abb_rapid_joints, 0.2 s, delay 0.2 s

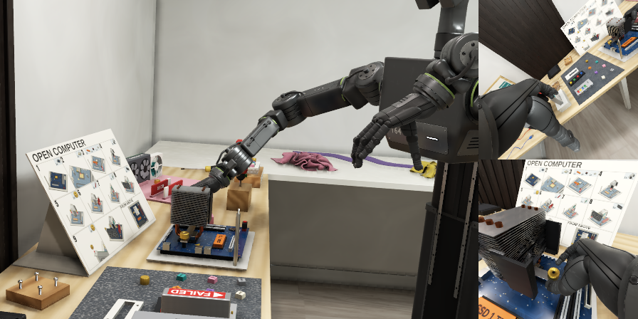R joints 39 67 -70 96 19 -27 112, 549 -337 71, 31 47 -82, 84 -55 1, 20, tips 13 17 104, 13 62 105, 5 36 62, -8 34 55, -18 33 50. L joints 132 74 -123 113 99 -56 6, 494 294 351, 0 0 -100, -87 50 0, 81, tips 13 10 103, 18 -89 104, 3 -90 105, -11 -90 102, -24 -88 86. Torso joints 748. Base. Camera 1113 924 513, -47 -86 -20, -88 47 6
T_ROB_R: MoveAbsJ [38.6,67.5,-69.5,96.3,19.4,-27.2,111.5], vmax, fine, tool0;
T_ROB_R: g_MoveTo 19.8;
T_ROB_R: Set_thumb [12.8,16.7,104.3];
T_ROB_R: Set_index [12.7,62.0,105.0];
T_ROB_R: Set_middle [5.0,36.2,62.3];
T_ROB_R: Set_ring [-8.4,33.5,55.1];
T_ROB_R: Set_little [-18.3,33.0,49.6];
T_ROB_L: MoveAbsJ [131.6,74.4,-122.8,112.6,98.5,-56.0,6.5], vmax, fine, tool0;
T_ROB_L: g_MoveTo 80.6;
T_ROB_L: Set_thumb [12.7,10.4,103.3];
T_ROB_L: Set_index [17.7,-89.1,104.2];
T_ROB_L: Set_middle [3.3,-89.6,105.2];
T_ROB_L: Set_ring [-10.5,-90.1,102.1];
T_ROB_L: Set_little [-23.7,-87.9,85.7];
Set_torso [747.7];
Set_base [0.0,0.0,0.0];

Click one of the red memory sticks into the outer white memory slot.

T_ROB_R: MoveAbsJ [50.7,71.3,-72.7,97.6,36.4,-46.0,93.9], vmax, fine, tool0;
T_ROB_R: g_MoveTo 19.7;
T_ROB_R: Set_thumb [12.9,16.8,104.3];
T_ROB_R: Set_index [12.6,61.6,105.0];
T_ROB_R: Set_middle [4.7,36.9,62.1];
T_ROB_R: Set_ring [-8.5,33.5,54.5];
T_ROB_R: Set_little [-18.1,33.1,49.6];
